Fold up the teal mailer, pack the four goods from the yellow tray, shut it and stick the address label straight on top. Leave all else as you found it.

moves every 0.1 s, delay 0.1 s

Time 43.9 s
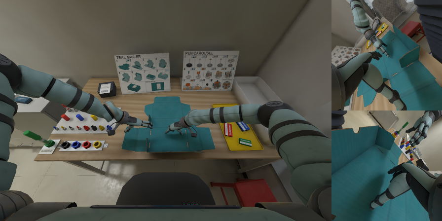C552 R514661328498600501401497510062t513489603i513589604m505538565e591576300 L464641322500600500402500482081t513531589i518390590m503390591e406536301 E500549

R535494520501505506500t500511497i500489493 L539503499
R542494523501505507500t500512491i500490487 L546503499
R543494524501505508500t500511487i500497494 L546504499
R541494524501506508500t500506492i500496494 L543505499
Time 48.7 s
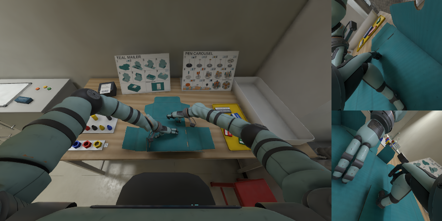C552 R514664353475597507407474526030t513510591i513569591m505537562e584597292 L503670328501600501402502482081t513532589i518390590m503387590e437569311 E500549

R509486501 Lm499517509
R518473501
R526473501 Lm499518509
R532480501t500499500e527485496
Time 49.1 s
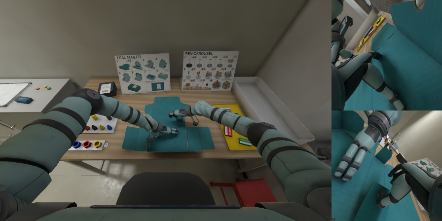C552 R519657353475597507407474526030t513510591i513569591m505537562e588594292 L503670328502600501402502482081t513532589i518390590m504388590e437570311 E500549

R537490501 Lt498496504
R538494498 Lm499519509
R536488490 Lt498495504
R536484481
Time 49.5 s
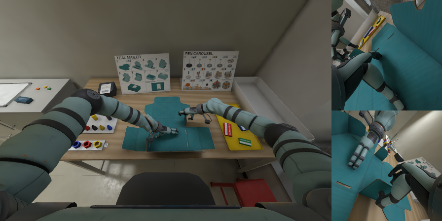C552 R535653352475597507407474526031t513509591i513569591m505537562e599590288 L503670328502600501402502482081t513532588i518390590m504388590e437570310 E500549

R538489475 Li499500500m498519509
R540497473e531491472 Lm498520509
R540505472e526494471
R540512472e522499470
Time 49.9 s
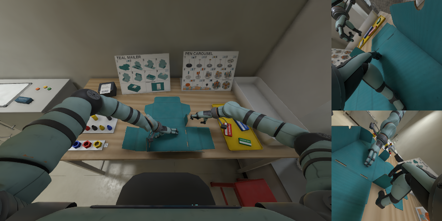C552 R550649343475597508407474526031t513509591i513569591m505537562e614585277 L503670328502600501402502482081t513532588i518390590m503388590e436570311 E500549

R538517473 Lm499520509
R535522475 Lt498495505
R529529480 Lm499521509
R521531486 Lt498494505
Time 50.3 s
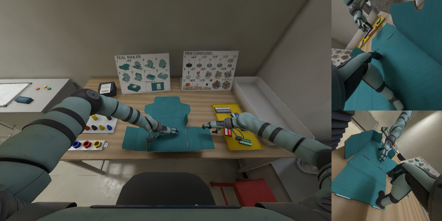C552 R568658329475597507407474526031t513509591i513569591m505537562e622586264 L503670328502600501402502482081t513532588i517390590m503388590e436570311 E500549

R510525493
R501516499
R497507501 Lm500521509
R494501501 Lm500522510
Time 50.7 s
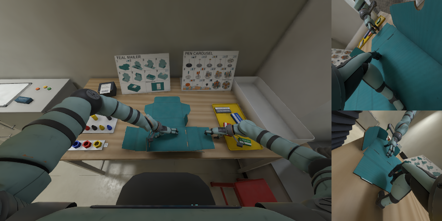C552 R572667326475596507407474526031t513509591i513569591m505537562e620593260 L503670328502600501402502482081t513532588i517390590m503388590e436570311 E500549

R489500501t499500500 Lt498494506
R488500501
R492499501
hold
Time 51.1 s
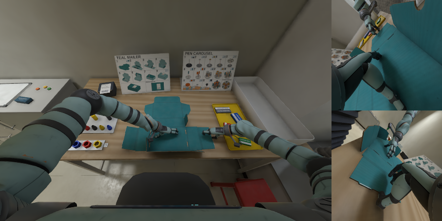C552 R569668326475597507407474526032t512509591i513569591m505537562e619593261 L503670328502600501402502482081t513532588i517390590m503388590e436570311 E500549

Lt498493506m500523510
Rt501502500
R497499501
R496495501t501503499
R495491501e503492502
R493486502
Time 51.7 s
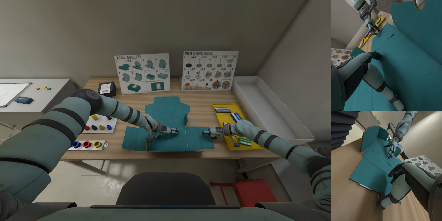C552 R568667326475597507407475526033t512508592i513569591m505537562e619592261 L503670328502600501402502482081t513532588i517390590m503389590e435570311 E500549

R490482501
R484476501t502504498
R478473501
R471477501t503506498
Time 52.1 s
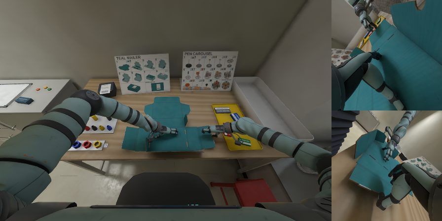C551 R566661326476597507407475526033t511507592i513569591m505537562e622587262 L502670328502600501402502482081t513532588i517390590m503389591e435570311 E500549

R475485501 Lt499492506m500523509
R499497501
R523503501
R531498499t500498500
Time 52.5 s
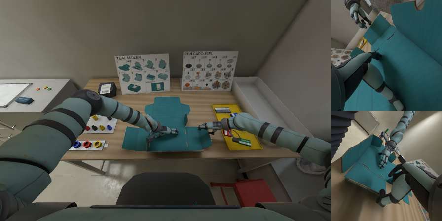C551 R559652326476597507407475526028t513512590i513569591m505537562e624583263 L503670328502600501402502482081t512532588i517390590m503389590e436570311 E500549

R526490497t499497501e509488491
R510479494 Lm500524509
R497473494t499498500
R494483497t499499500
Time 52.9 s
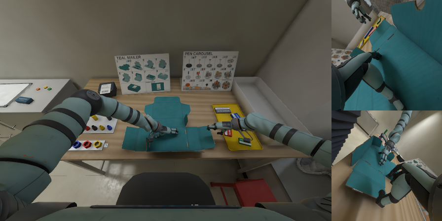C552 R570649324475597507407474526029t514511590i513569591m505537562e628578258 L503670328502600501402502482081t513532588i517390590m503389590e436570311 E500549

hold
hold
hold
hold
hold
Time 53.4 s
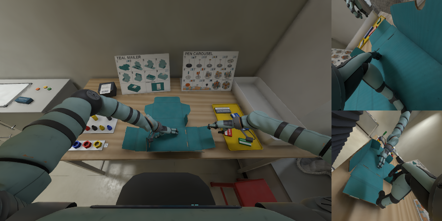C552 R569644323475597507407474526030t513510591i513569591m505537562e629575258 L503670328502600501402502482081t513532588i517390590m504389590e436570311 E500549

R498499503 Lt499492507m500524509
hold
hold
Lm500525509
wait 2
Rt501498503i500502504m500500503 Lt498491507
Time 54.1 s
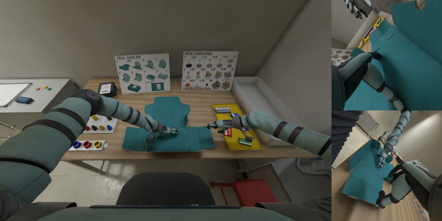C552 R569644323475597507407474526030t513510591i513569591m505537562e629576258 L503670328502600501402502482081t513532588i517390590m504389590e436570311 E500549

Rt503493509i501509511m499501517
Rt500487512i502515512m498524537
Rt498483509i504513508m498546538
Rt499488504i504509502m499545523
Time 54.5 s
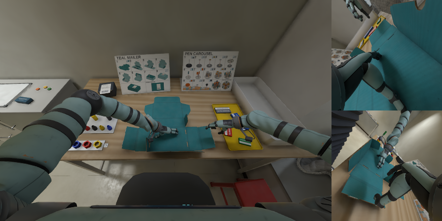C552 R569644323475597507407474526052t514500602i514583603m504547592e629576258 L503670328502600501402502482081t513532588i517390590m503389590e436570311 E500549

Rt500493500m500532506
Rm500515500
hold
Rt499499500
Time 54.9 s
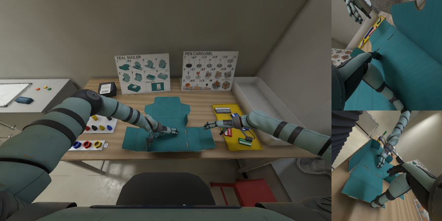C552 R569644323475597507407474526081t513490603i517589604m503588606e629576258 L503670328502600501402502482081t513532588i517390590m503389590e436570311 E500549

hold
R496500493499503499500t500508501i500492501m500495499
R491502477498509497500
R488504464498514496500t500506501m500495500
R486504461498516496500m500499500
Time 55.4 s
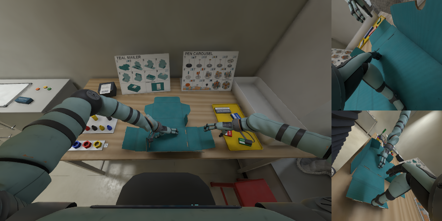C552 R567644318478597507408477532076t513496604i517582605m503585605e631573255 L503670328502600501402502482081t513532588i517390590m504389590e436570310 E500549

R488503466498515496500t500501500m500496500
R490500477498510499500t500501500m500497500
R490499484498506501500e503501490
R492501485498505499500e504516477
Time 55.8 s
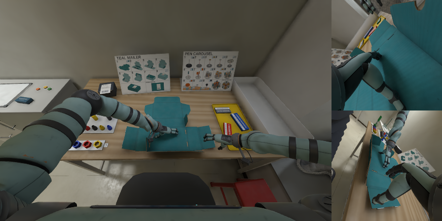C551 R563646305484598509416482550071t513498605i517581605m503582605e633561254 L503670328502600501402502482081t512532588i517390590m503389590e436570311 E500549

R495501486499506498500e502519475 Lm500526510
R494501485499507498500
R490503476498510497500
R488505468498514496500 Lt499490508
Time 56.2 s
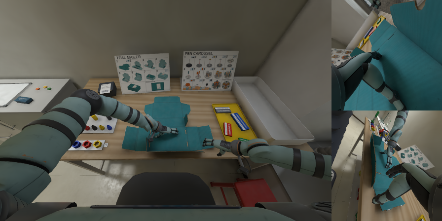C552 R560646297486599508420484558070t513498605i517581605m503581605e634569243 L503670328502600502402502482081t513532588i517390590m503389591e436570311 E500549

R488508470498516496500
R490514477498515497500
R492524489499510498500
R495529503
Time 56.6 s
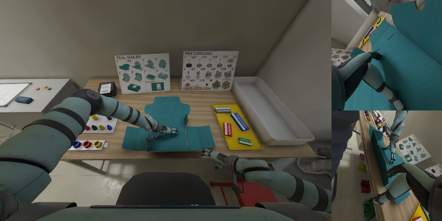C552 R556649285493599507434490574070t513498605i517581605m503581605e629585223 L503670328502600501402502482081t512532588i517390590m503389591e436570311 E500549

R501517521
R506502536
R501496543
R492496544
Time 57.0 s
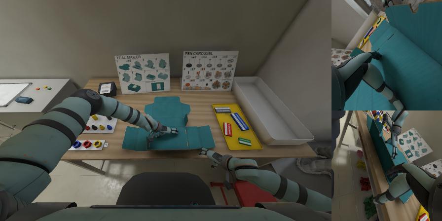C552 R556658291494600507438491578070t513498605i517581605m503581605e626592227 L503670328502600502402502482081t512532588i517390590m503389591e436570311 E500549

R480499539
R470501531
R463501517 Lm500526509
R460499504
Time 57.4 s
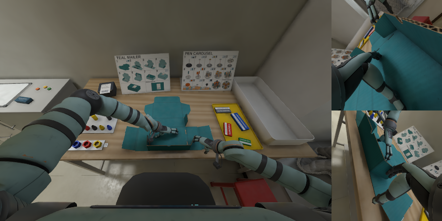C552 R548658307494600507438491578069t513498605i517580605m503580605e621599242 L503670328502600502402502482081t513532588i517390590m503389591e436570311 E500549

R464499493
R471499485
R479500481i501501500
R485502481
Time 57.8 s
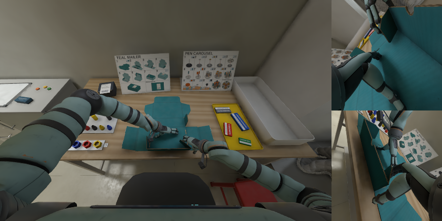C552 R533658305494600507438491578070t513498605i517580605m503581605e611610243 L503670328502600501402502482081t513532588i517390590m503389591e436570311 E500549

R490503484i501501500 Lt500490508
R494502488
R497501493
R500499500 Lm501527509
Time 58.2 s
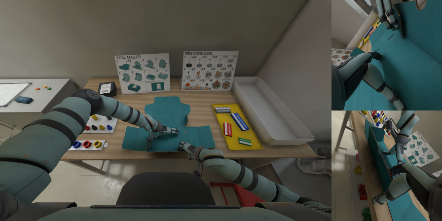C552 R528659298494600507438491578070t513498605i518581605m503581605e607614237 L503670328502600501402502482081t513532588i517390590m503389591e436570311 E500549

R505495512
R507491523
R497489526 Lt499489508
R485489523i500499500
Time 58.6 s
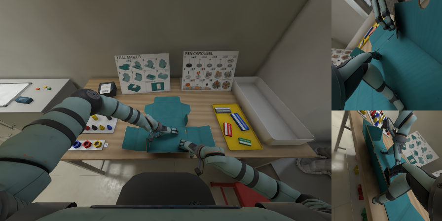C552 R530657302494600507438491578070t513498605i518581605m503581605e608612241 L503670328502600501402502482081t513532588i517390590m504389591e436570311 E500549

R486490520
R494492517
R499496510 Lm500527509
R500498503
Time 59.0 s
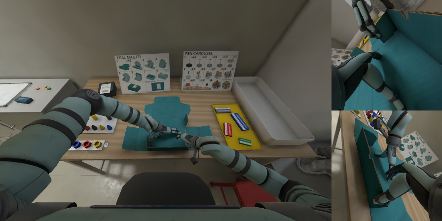C552 R526653310494600507438491578071t513497604i518580605m503581605e605613249 L503670328502600501402502482081t513532588i517390590m504389591e436570311 E500549

R500495494t499501500
R500489487
R500478490
R500471496
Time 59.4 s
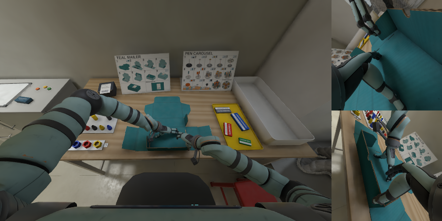C552 R525651308494600507438491578070t513498605i518580605m503581605e605613248 L503670328502600501402502482081t513532588i517390590m504389591e436570311 E500549

R500480500
R499494501 Lt499489508
hold
hold
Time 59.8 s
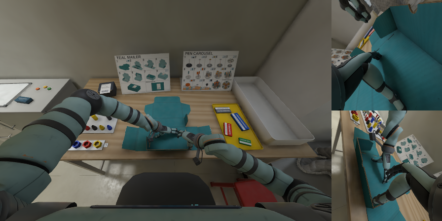C552 R526643306494600507438491578070t513498605i518580605m503581605e606612250 L503670328502600501402502482081t513532588i517390590m504389591e436570311 E500549

R503500508499492500500t500503500i500496500m500497500
R506500514500484500500t500508500i500491500m500491500
R507500516500481500500t500512500i500487500m500488500 Lm500526509
R507501516500481501500t500511500i500487500m500488500
